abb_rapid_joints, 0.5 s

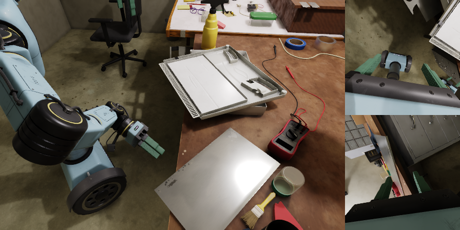R joints 77 87 -130 129 1 -97 54, 265 -557 21, 34 -82 -45, -8 45 -89, 57. L joints 111 4 -93 65 110 -97 62, 487 -11 293, 0 0 -100, 0 -100 0, 110. Torso joints 220. Camera 103 -872 592, 40 55 -74, 80 -60 -2
T_ROB_R: MoveAbsJ [76.7,87.4,-129.5,129.4,1.5,-97.0,54.2], vmax, fine, tool0;
T_ROB_R: g_MoveTo 56.9;
T_ROB_L: MoveAbsJ [111.0,4.5,-93.2,65.4,109.8,-97.3,61.8], vmax, fine, tool0;
T_ROB_L: g_MoveTo 110.0;
Set_torso [220.3];

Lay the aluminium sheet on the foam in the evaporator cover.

T_ROB_R: MoveAbsJ [59.8,91.3,-141.4,121.2,-32.3,-100.0,66.5], vmax, fine, tool0;
T_ROB_R: g_MoveTo 51.9;
T_ROB_L: MoveAbsJ [110.8,4.5,-93.3,65.7,109.7,-97.1,61.9], vmax, fine, tool0;
Set_torso [223.1];
